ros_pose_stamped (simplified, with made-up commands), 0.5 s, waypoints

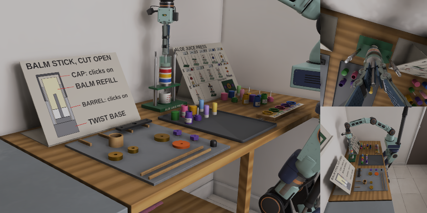R 666 195 265, 0 1 -100, 50 -87 0, 13. Base. Camera -402 1438 441, 64 -72 -26, -75 -66 1
pose: {position: {x: 0.6661, y: 0.1951, z: 0.2648}, orientation: {x: -0.966, y: -0.257, z: -0.002, w: 0.003}}
gripper: {position: 0.0134}
base: {forward: 0.0000, left: 0.0000, turn_left: 0.000}

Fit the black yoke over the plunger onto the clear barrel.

pose: {position: {x: 0.6661, y: 0.1951, z: 0.2766}, orientation: {x: -0.966, y: -0.257, z: -0.002, w: 0.003}}
gripper: {position: 0.0210}
